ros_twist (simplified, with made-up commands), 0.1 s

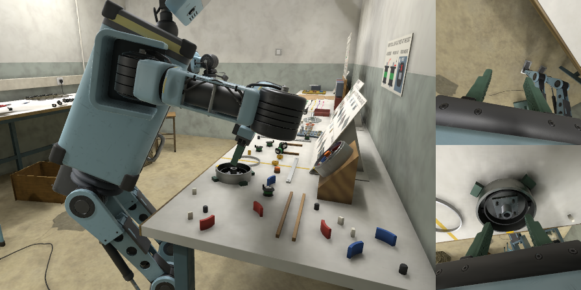R 327 -55 71, -32 12 -94, -35 -94 0, 58. L 265 463 170, -1 0 -100, 12 -99 0, 58. Base. Camera 189 -965 385, 8 96 -28, 100 -8 0

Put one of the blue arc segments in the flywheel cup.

right_twist: {linear: {x: 0.096, y: -0.063, z: 0.030}, angular: {x: -0.05, y: -0.33, z: 1.13}}
right_gripper: {position: 0.058}
left_twist: {linear: {x: 0.000, y: 0.000, z: 0.000}, angular: {x: 0.00, y: 0.00, z: 0.00}}
left_gripper: {position: 0.058}
cmd_vel: {linear: {x: 0.000, y: 0.000}, angular: {z: 0.00}}
